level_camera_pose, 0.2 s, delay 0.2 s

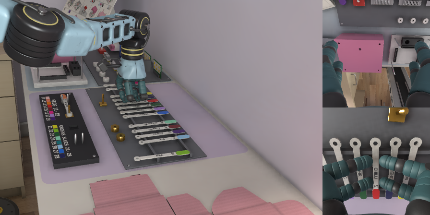R -53 421 902, 1 100 0, -37 0 93, 7, tips 19 -12 109, 19 12 109, -19 12 109, -19 -12 109. L -259 192 1292, 0 100 0, 38 0 -92, 112, tips 19 66 131, 19 -66 131, -19 -66 131, -19 66 131. Base. Camera 1216, 3 43 90, 100 -8 0
R487605476501600500463500593007t500500500i500500500m500500500r500500500 L435548573500600500538500408112t500500500i500500500m500500500r500500500 B500500500

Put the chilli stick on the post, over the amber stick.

R487608475501600500463501593000t500505500i500495500m500495500r500505500
